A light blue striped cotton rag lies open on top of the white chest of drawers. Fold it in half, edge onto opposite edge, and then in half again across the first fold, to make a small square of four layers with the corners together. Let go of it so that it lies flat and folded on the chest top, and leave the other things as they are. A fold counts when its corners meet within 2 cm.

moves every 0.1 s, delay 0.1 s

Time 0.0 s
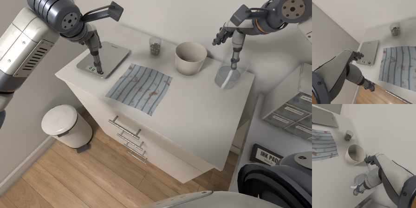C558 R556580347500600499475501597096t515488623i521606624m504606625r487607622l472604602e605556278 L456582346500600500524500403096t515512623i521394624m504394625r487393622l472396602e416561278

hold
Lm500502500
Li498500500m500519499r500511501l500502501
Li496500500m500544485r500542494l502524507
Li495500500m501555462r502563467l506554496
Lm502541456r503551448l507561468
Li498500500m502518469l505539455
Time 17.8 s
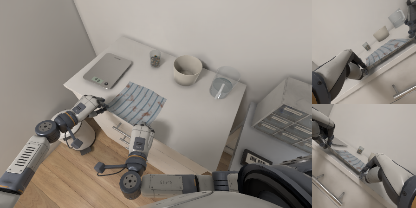C558 R486636307500581558517443580000t515536625i517551625m506543569r490540562l478540556e551611256 L448635333533584544449555434000t515463625i517449626m506456569r490459561l479460555e409592234

R504469506488499502500 L503469506488499508500
R504469506488499502500 L503468507488499508500
R504469507488499502500e494498511 L503469507487500509500
R504470507488499501500 L503470507487499509500
R504472507489499501500 L503472507488499508500
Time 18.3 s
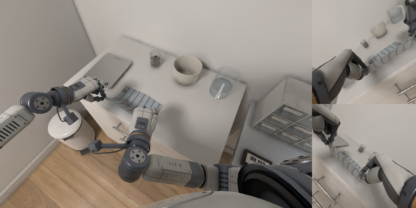C558 R488620310496593538517463592000t515536625i517551625m506543569r490541561l478540555e549610260 L449619336517596524442530424000t515463625i517449626m506456569r490459561l478460555e398573246

R503480504492499501500 L503480505491499506500
R501491502496500500500 L501491503
hold
hold
R501501499
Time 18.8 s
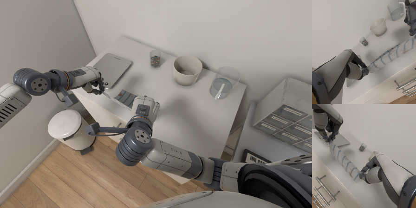C558 R489614311495595530516471594000t515536625i517551625m506543569r490541561l478540555e545610263 L450613337512598517442520421000t515463625i517449626m506456569r490459561l478460555e399570251

hold
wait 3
R505509508497502501500 L504508507496500503500
R510518515493504502500 L509517515492500505500
R513524520491505502500 L513523521491500506500
R513525521491506502500 L513525521491500507500
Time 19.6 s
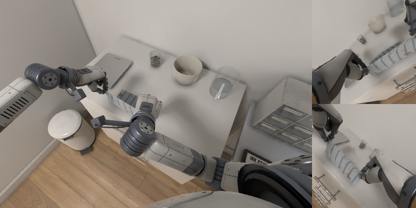C558 R492620316494597522521480596000t515536625i517551625m506543569r490541561l478540555e547610262 L453620342506600507441509420000t515463625i517449626m506457569r490459561l478460555e405572260

R512525519492506502500 L511524519492500506500
R511525517493505502500e507499504 L510523517493500505500
R510525515494504501500 L509523515494500505500
R509524513495503501500 L508522514495500504500
R508524512495503501500 L508523513496500504500
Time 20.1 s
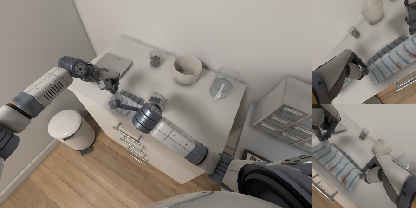C558 R497633325492599510529493595000t515537625i517551625m506543569r490541561l478540555e550610264 L458632351496600494440493420000t515463625i517449626m506457569r490459561l478460555e419574274

R507524511496503501500e507498506 L507522513496500503500
R506522510497503501500e510496511 L506520512497500503500
R506519509497502501500e507497508 L506517509498500503500
R505512505498502500500e503499503 L503511505
R502505501
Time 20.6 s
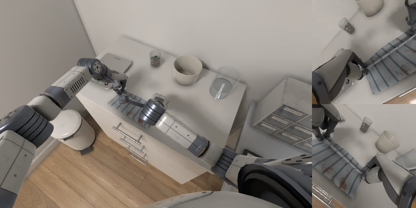C558 R499642329490599503533500594000t515537625i517551625m506543569r490541561l478540555e552608267 L461642356491599488441485421000t515463625i517449626m506457569r490459561l478460555e432575281

L500500501500500500500
hold
R501501500
hold
hold
R501500501 L500500501
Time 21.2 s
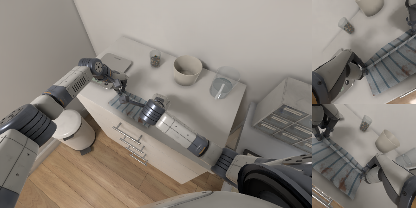C558 R499643329491600504534500594000t515537625i517551625m506543569r490541561l478540555e552608267 L461642356491599488441485421000t515463625i517449626m506457569r490459561l478460555e433575281

R502500503t500509498 L501500502
R502500503t500505498i500499499m500500501r500500501l501499501 L501499503t500498499i500501500m500500501r500500501l500501501
R502499502t500498499i499508500m500500504r500500502l500500502 L501499502t500504500i499492501m500500504r500500502l501501503
R502498503t500492499i498514500m500500505r499501503l500500502 L502498503t500509500i498486500m500500505l501502503
R503498505t500491499i499515499m500500504r499500503l500500502 L503498505t500509500i498484500m500500504r500500502
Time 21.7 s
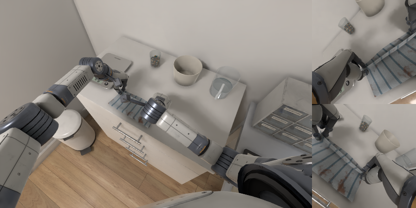C558 R501642331491600503534500594000t515535624i516556625m506543572r490541563l478540557e553608268 L462642357491599488441485421001t515466624i516444627m506457572r490459563l479461558e434574282

R504497508t500493500i499509500 L506497508t500506500i499491499r500500502l500500502
R505495509m500500501l500500501 L506496509t500502500r500500502
R506492509r500499501l500500501 L506493509
R506490509 L506490509r500501501
R504486506r500499501l501499501 L504485506r500501501
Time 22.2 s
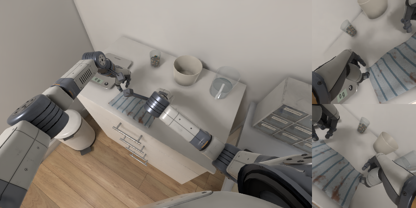C558 R504638336491600503534500594012t515528624i515565625m506543574r490540565l478540559e554607271 L465638362491599488441485421011t515472625i515435626m506457574r490459565l479461560e441571286

R501482502 L500482502
R498482498499500500500 L492482497501501499500
R495486495498501500500 L486483493503503497500t500505500i500495500
R492494490497502499500 L475488487505505494500t500512500i500488500
R489500486496503498500 L466492482507507493500e454507474
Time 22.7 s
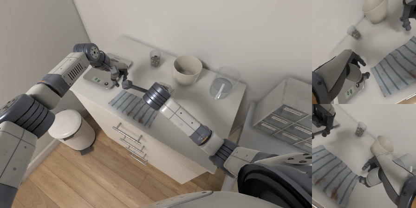C558 R501632333492600500536503593012t515528624i515565625m506543574r490540566l479539559e550607273 L457629359496600494436493423022t515479625i515427626m506457574r490460566l479461560e429571282

R488503485496503498500 L460494479508508492500
R488504484496503498500 L460494479508508492500
R489504484496503498500 L460495479508508492500
R489504484496503498500 L461496480507508492500
R490503487496502499500 L466496483506507493500
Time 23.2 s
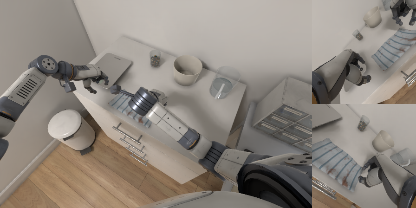C558 R496633325495600494541507591012t515528624i515565625m506543574r490540566l479539559e543607271 L438626349510599508427513433029t515484625i515423626m506457574r490460566l479461560e410575265

R492503489496502499500 L473497486505506495500
R496502494 L485499492503504497500
hold
hold
hold
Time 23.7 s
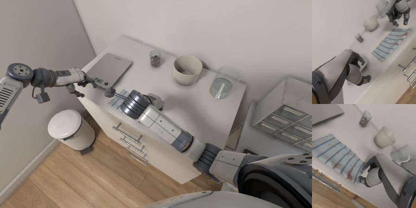C558 R494634322496600491542510590012t515528624i515565625m506543574r490540566l479539559e540608270 L431625345516598513424520439029t515484625i515423626m506457574r490460566l479461560e408575261

R500510501e505500500
R500520501 L500500500
R501521500
R501516500
R500512500
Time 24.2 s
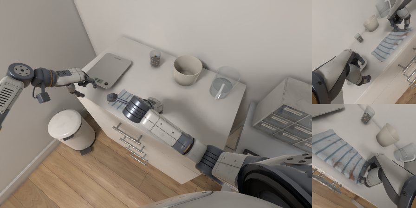C558 R494642322496599491542510590012t515528624i515565625m506543574r490540566l479539559e542608269 L431625345516598512424520438029t515484625i515423626m506457574r490460566l479461560e408575262

R500511500
R500507500
hold
Ri500503501
hold
R501506499498498500500
